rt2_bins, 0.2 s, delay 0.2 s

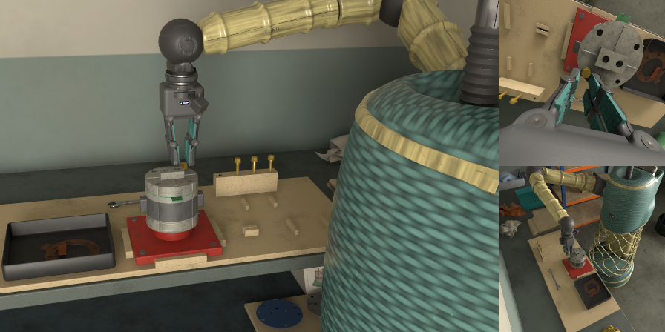R 673 -55 181, 0 1 -100, 44 90 1, 19. Base. Camera -247 658 642, 66 -65 -38, -69 -72 3

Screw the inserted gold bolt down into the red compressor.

0 128 126 128 128 129 99 238 128 128 128
